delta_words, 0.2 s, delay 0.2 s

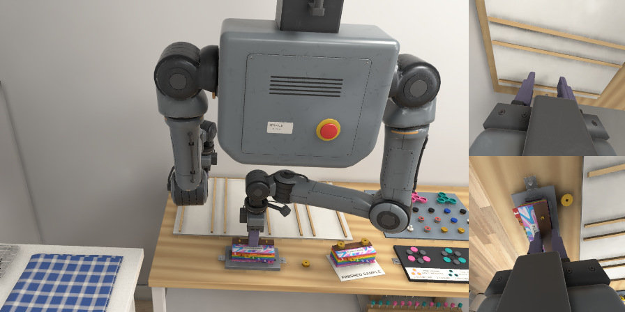R 98 861 960, 1 100 2, 1 -2 100, 21. L -73 843 1250, 0 100 0, 0 0 -100, 47. Base. Camera 1692, 2 51 86, 100 -5 0

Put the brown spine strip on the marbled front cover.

R down 3 close 5
